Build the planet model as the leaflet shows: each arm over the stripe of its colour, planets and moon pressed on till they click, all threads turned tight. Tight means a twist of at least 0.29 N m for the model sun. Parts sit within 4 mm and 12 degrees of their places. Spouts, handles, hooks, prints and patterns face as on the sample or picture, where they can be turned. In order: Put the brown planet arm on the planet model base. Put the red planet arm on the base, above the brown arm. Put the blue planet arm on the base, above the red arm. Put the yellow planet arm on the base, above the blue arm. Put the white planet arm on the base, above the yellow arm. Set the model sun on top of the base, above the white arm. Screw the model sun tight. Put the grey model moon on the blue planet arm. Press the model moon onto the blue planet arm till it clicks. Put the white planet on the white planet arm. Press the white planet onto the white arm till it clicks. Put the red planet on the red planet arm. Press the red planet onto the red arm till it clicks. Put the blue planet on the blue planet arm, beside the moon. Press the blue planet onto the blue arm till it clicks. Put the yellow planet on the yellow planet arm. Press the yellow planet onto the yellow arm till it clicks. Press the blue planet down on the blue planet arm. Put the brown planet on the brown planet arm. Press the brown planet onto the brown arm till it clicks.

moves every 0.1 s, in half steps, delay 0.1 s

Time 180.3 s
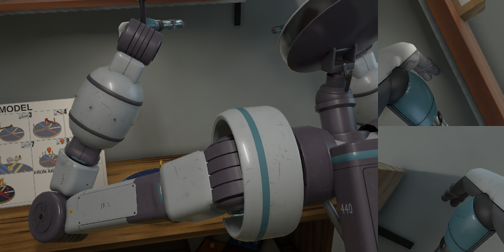C524 R568579606415508552552504585119t521486652i530630654m506630655e650678548 L473570570553507584583478449119t521513652i530370654m506370654e420660478

hold
B499498500
B498493500
B496486500
B494479500
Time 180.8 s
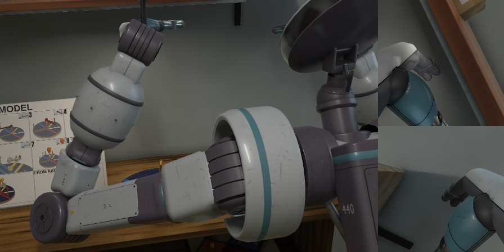C524 R569579606415508552552504585119t521486652i530630654m506630655e651678548 L473570570553507584583478449119t521513652i530370654m506370654e422660478

B492473500
B491469500
B490466500
B489466500
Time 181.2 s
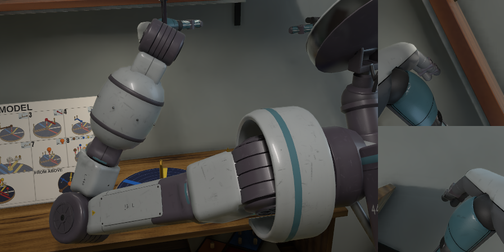C524 R581579606415508552552504585119t521486652i530630654m506630655e662678547 L485570569553507584583478449119t521513652i530370654m506370654e433660477

B490467500
B491470500
B492474500
B494479500
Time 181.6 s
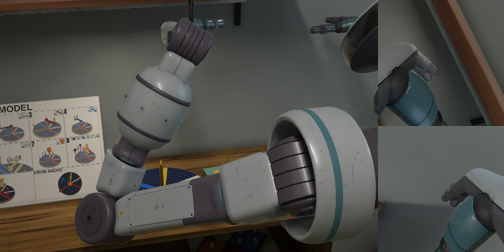C524 R598579604415508552552504585119t521486652i530630654m506630655e677678546 L502569567553507584583478449119t521513652i530370654m506370654e448660476

B496485500
B498493500
hold
hold
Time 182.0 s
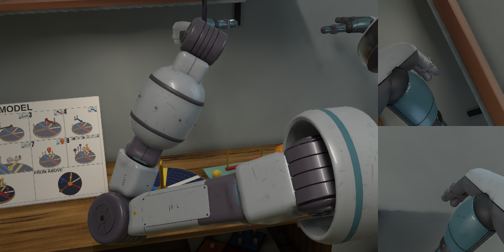C524 R603579604415508552552504585119t521486652i530630654m506630655e684678545 L508569567553507584583478449119t521513652i530370654m506370654e455660475

Re509496500 B500500500
Re539480503
Re569462504
R503498499e580452503
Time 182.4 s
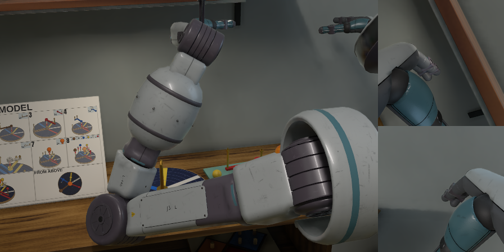C524 R602579604415508552553504585119t521486652i530630654m506630655e687676545 L507570567553507584583478449119t521513652i530370654m506370654e454660475

Re579446502
Re578444500
Re574442498
Re571440496
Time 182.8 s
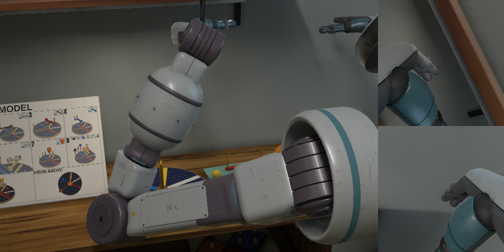C524 R602579604415508552553504585119t521486652i530630654m506630655e704665546 L507570567553507584583478449119t521513652i530370654m506370654e455660475

R501500498e566438495
Re562436495
Re558436493
Re552436492
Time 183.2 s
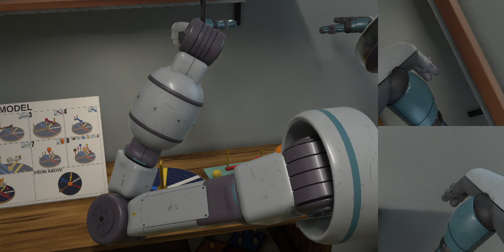C524 R603579604415508552553504585119t521486652i530630654m506630655e718652545 L507570567553507584583478449119t521513652i530370654m506370654e455660475

R500498500e548436492
Re546436491
Re540436490
Re538438489
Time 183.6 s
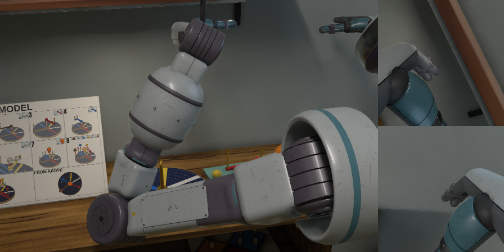C524 R603579604415508552553504585119t521486652i530630654m506630655e728639544 L507570567553507584583478449119t521513652i530370654m506370654e455660475

Re534444489
hold
hold
hold
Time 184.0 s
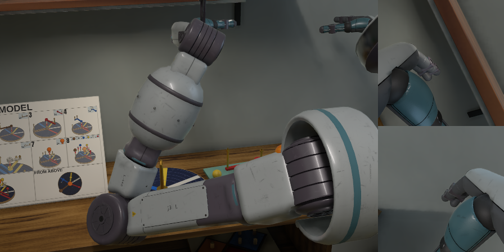C524 R603579604415508552553504585119t521486652i530630654m506630655e733628542 L507570567553507584583478449119t521513652i530370654m506370654e455660475

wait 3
Ri499500500m500495500
Ri496500500m500471496
Ri494500499m501438475
Ri493500499m502439452
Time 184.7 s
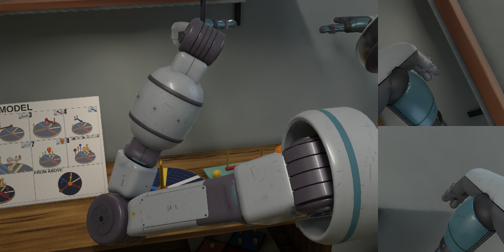C524 R603579604415508552553504585117t521486652i528629654m506619654e734628542 L507570567553507584583478449119t521513652i530370654m506370654e455660475

Rm502463450
Rm502486471
Rm501496490
Rm500498493
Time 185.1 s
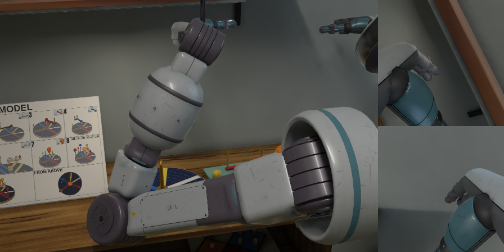C524 R603579604415508552553504585086t521486652i521629653m508556600e733628542 L507570567553507584583478449119t521513652i530370654m506370654e455660475

hold
hold
hold
hold
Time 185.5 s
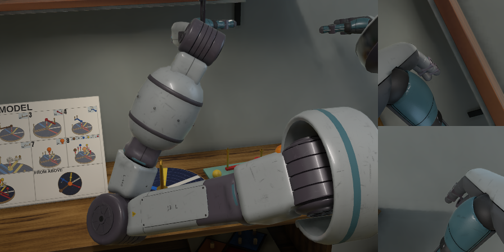C524 R603579604415508552553504585086t521486652i521629653m508554593e733628542 L507570567553507584583478449119t521513652i530370654m506370654e455660475

R468532487495492497500t500503501i500490502e489508508 L484540491495506509500
R439564473489486494500t500506501i500486502e475518516 L469580481492514518500
R425576466488486493500t500509501i500486501e465526522 L457596474491516520500
R426572464486486492500t500510500i500489500e464528524 L456594471492516518500
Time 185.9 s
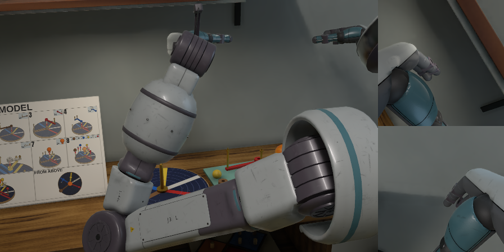C524 R597586601413511547548507587077t522489653i521620654m508554593e731630543 L505578565556513582582482446119t521514652i530370654m506370654e453665465

R431576464486486492500t500510500i500490500e462528523 L459592471493514517500
R433576463486486492500t500510500i500490500 L460592469492512514500
R433576463487486491500t500510500i500490500 L458590465493508512500
R434576462487486491500t500511500i500489500e454530521 L455588462493508512500e542558416
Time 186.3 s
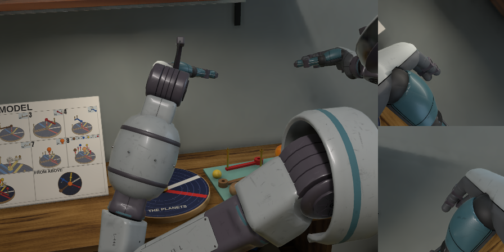C524 R580605592409521535539514591055t522504653i521604654m508554593e722636548 L494601557563526574578489438119t521514652i530370654m506370654e456678442

R434576459487488491500t499511500i500489500e453528520 L454584459494506511500
R434576459487490491500t500511500i501489500e447528521 L453582456492506510500
R436576458488490489500t500511500i500495500e443528521 L454580452492504510500
R436576458489490487500t500510500i500496500e441530520 L454580447492504510500
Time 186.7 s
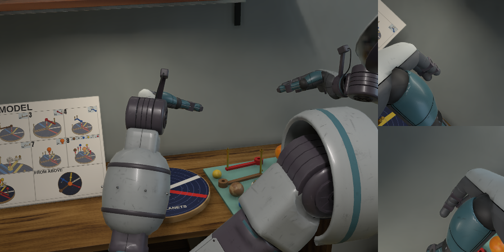C524 R565622582408530525532520593034t521518653i522590655m508554593e712643552 L484620548563534569575493435119t521514652i530370654m506370654e466690423

R437576456489492487500t500501500i500497500e435530519 L456576444495502509500
R436576455490494485500t501511498i502484497m500500497e430528519 L456572439495502509500
R437578454491496484500t500501500i500499500m501500500e424526518 L458570436492502510500
R437576452493496480500t500503501m500500501e419526519 L457568433492502510500
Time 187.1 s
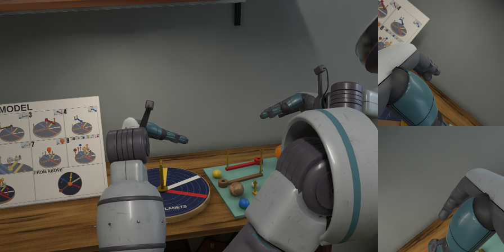C524 R552639572411541517529524593019t522528652i523581653m508554591e698650556 L475636535562541567575495434119t521514652i530370654m506370654e478698406

R437576452496500477500e410524519 L457566428494502511500
R437576454497502476500t500501500e399518517 L459562425494502511500
R437574452502506471500i500501500e386512517 L461556421494500511500
R441574454505508466500e375508516 L463554418494500511500
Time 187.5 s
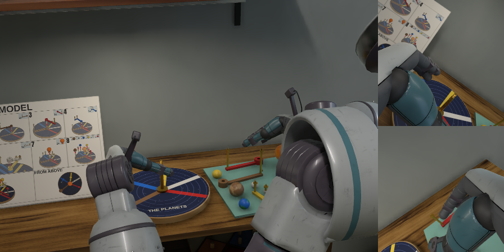C524 R539656562419556516533521592022t522528653i522587655m508554593e679655560 L466650519559548564574498433119t521514652i530370654m506370654e490701391

R449568460510512465500e373502510 L465548414495502513500
R457566467512514466500e382500503 L467544411494502515500
R461564483510512474500e409506495 L473544417493502517500
R463562500506508485500e440510492 L480542429492502514500
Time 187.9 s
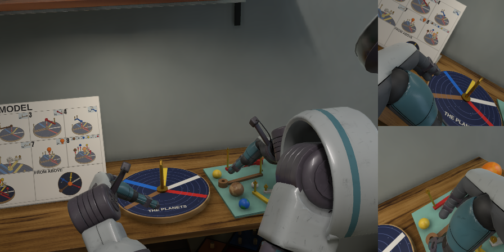C524 R529671554436572527544505590023t522528653i522588655m508554593e653656562 L458661500554557562574503433119t521514652i530370654m506370654e502702378

R478540506502504492500e472508493 L489526462495502509500
R493514505 L497510489
hold
hold
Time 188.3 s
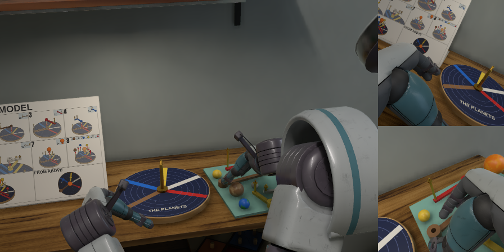C524 R525678556441575530547501588023t522528653i522588655m508554593e645658561 L456666493551561560573506432119t521514652i530370654m506370654e508702372

R492516510
R485534519500502500500
R481536517e493510496
R483528511
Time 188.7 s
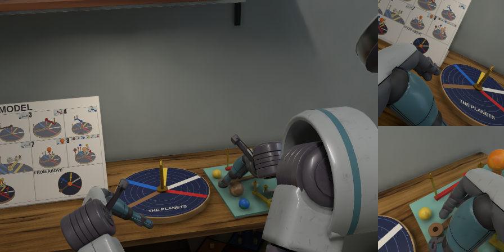C524 R523683558441575531547501588023t522528653i522588655m508554593e645659560 L456666493551561560573505432119t521514652i530370654m506370654e508702372

R490514506
hold
hold
hold
Rt500502500i500499500
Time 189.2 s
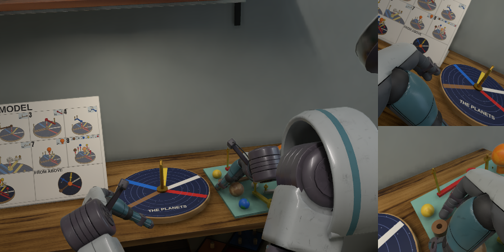C524 R521686559441575531547501588023t522528653i522588655m508554593e644660559 L456666493551561560573505432119t521514652i530370654m506370654e508702372

Rt500505500i500496500
hold
Rt499504500i500496500
Rt499504500i500496500
Rt500504500i501496500
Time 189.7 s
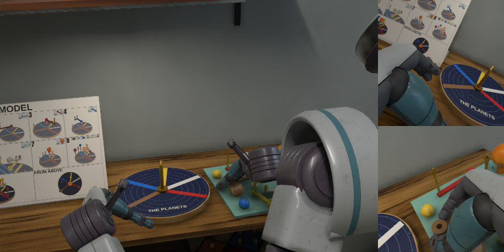C524 R521686559441575531547501588016t522533653i523584655m508554593e644660560 L456666493551561560573505432119t521514652i530370654m506370654e508702372

Rt500504500i500496500
Rt500503499i500497499
Rt501511497i501488497m500500497
Rt502519494i503480494m500499496
R500498500t502522493i503478493m500500496
R501482498t502522493m500500496
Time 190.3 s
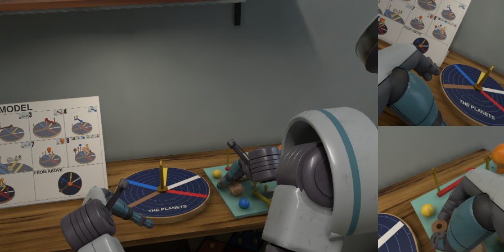C524 R521686559441575531547501588010t521537653i523580654m508554590e644660560 L456666493551561560573505432119t521514652i530370654m506370654e508702372

R503460499500498500500m500500496
R499442497500492500500m500500496e500464516
R494428499500484500500m500500496
R483416498500474500500
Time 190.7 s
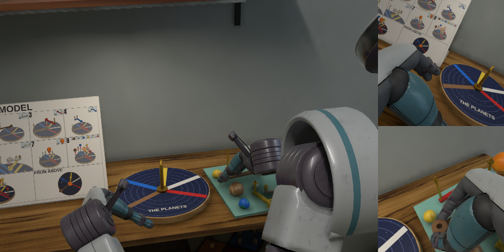C524 R522680559441575530546501589009t521537653i523580654m508554586e644657561 L456666493551561560573505432119t521514652i530370654m506370654e508702372

R470410497500468500500m500500496e510444524
R455410494500464500500e501436523
R443418491500462500500e492442518
R430430491500462500500i504478493m500502498e480454512 L498500499
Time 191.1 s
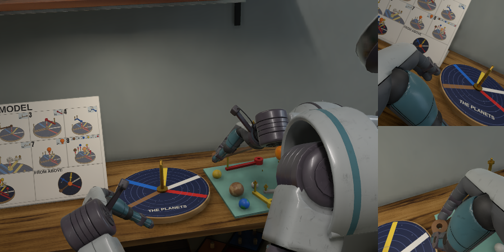C524 R515660557435575516525501597009t521537653i523580654m508554580e645645566 L456666493551561560573505432119t521514652i530370654m506370654e508702372

R420440488500462500500e468460508
R411456488500464500500e461470504
R405472486499464502500e457480499
R402496487499462502500e455492494
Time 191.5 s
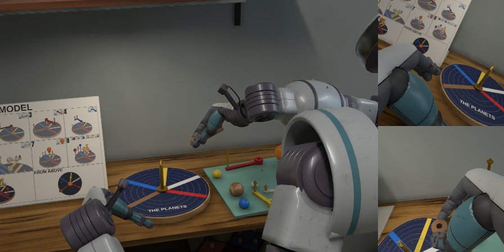C524 R498647554434575498498501600010t521537653i524580655m508556579e638636568 L456666493551561560573505432119t521514652i530370654m506370654e508702372

R405516486501464503500e457502490
R423540490501468503500e469516490
R446554495501476503500e487528491
R471540498499486502500
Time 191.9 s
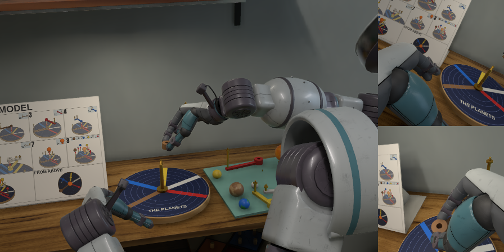C524 R479650551437575481472501596010t521537653i524580655m508556579e629635566 L456666493551561560573505432119t521514652i530370654m506370654e508702372

hold
hold
hold
hold
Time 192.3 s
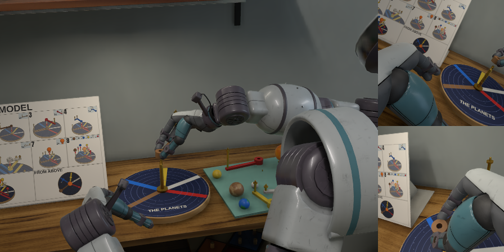C524 R476654550438575476466502594010t521537653i524580655m508556579e628638565 L456666493551561560573505432119t521514652i530370654m506370654e508702372

hold
R500502500
R500502500
hold
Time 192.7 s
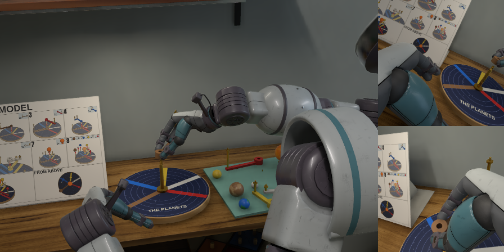C524 R476655550438575476466502594010t521537653i524580655m508556579e628638565 L456666493551561560573505432119t521514652i530370654m506370654e508702372

hold
R498510499504500493500t504521494
R499522497507500488500
R497532496
R498540499502500496500e500514496
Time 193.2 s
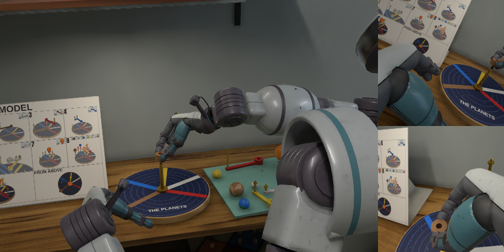C524 R476657550441578478466501594011t522537653i524580654m508556579e627637565 L456666493551561560573505432119t521514652i530370654m506370654e508702372

R500552500e505522496
R500560500e507530492
R500566500e508538490
R498564499e506536489
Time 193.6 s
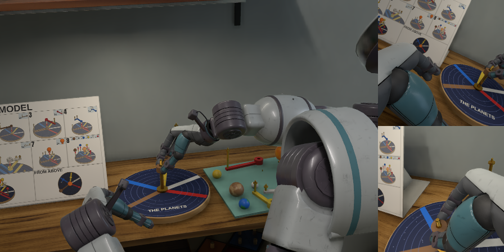C524 R476668550443579479466501594011t523537653i524580654m508556579e627642564 L456666493551561560573505432119t521514652i530370654m506370654e508702372

R498558499e505532491
R500544500e505524491
R500526500
hold
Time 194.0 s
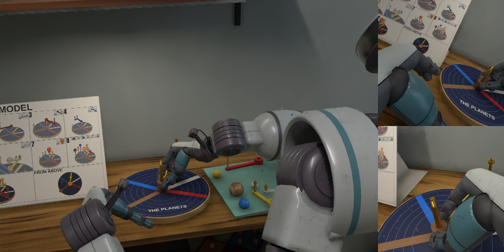C524 R476680550443579479466501594011t523537653i524580654m508556579e628648562 L456666493551561560573505432119t521514652i530370654m506370654e508702372

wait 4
R498502499t501511497i501489497
Rt500499500i500499500
Ri500501500
hold
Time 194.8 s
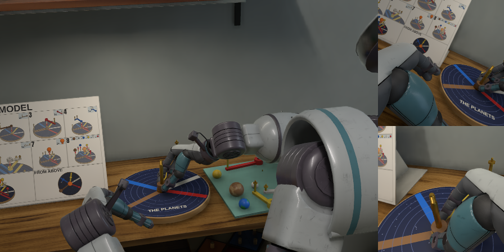C524 R476681550443579479466501594012t522536653i524580655m508556579e628649561 L456666493551561560573505432119t521514652i530370654m506370654e508702372

Rt501500500i500501500
R501496503t500499500
R507472504t500495500i500504500m500500501
R517448511t499492500i499506500m500499506e515470515
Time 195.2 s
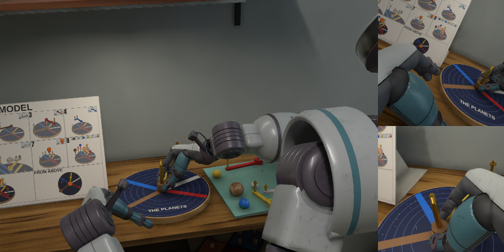C524 R476681550443579479466501594015t522534653i524583655m508556579e628649562 L456666493551561560573505432119t521514652i530370654m506370654e508702372

R535436531499498502500t499494500m500500507e538460523
R551438553i499502500m500500507e559460526
R562456570498496504500m500500507e574470523
R567480578m500498505e583482516
